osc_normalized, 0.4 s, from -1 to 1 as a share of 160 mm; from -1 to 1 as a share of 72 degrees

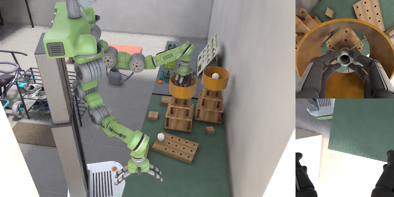R 252 -513 219, 0 0 -100, 100 -9 0, 126, tips 19 -101 127, 18 102 129, -18 102 129, -18 -102 129. L 631 74 323, 0 0 -100, -90 -44 0, 15, tips 20 15 145, 18 -16 145, -18 -17 145, -18 17 146. Base. Camera 150 -1242 1228, 15 79 -59, 98 -18 1

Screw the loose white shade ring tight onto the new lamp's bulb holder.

[0.000, 0.000, 0.000, 0.000, 0.000, 0.000, -1.00, 0.000, 0.000, 0.000, 0.000, 0.000, 0.000, 0.000, 0.000, 0.000, 0.000, 0.000, 0.000, -0.006, 0.015, -0.042, 0.000, 0.000, 0.000, 1.00, 0.000, 0.000, 0.000, 0.000, 0.000, 0.000, 0.000, 0.000, 0.000, 0.000, 0.000, 0.000, 0.000, 0.000, 0.000]
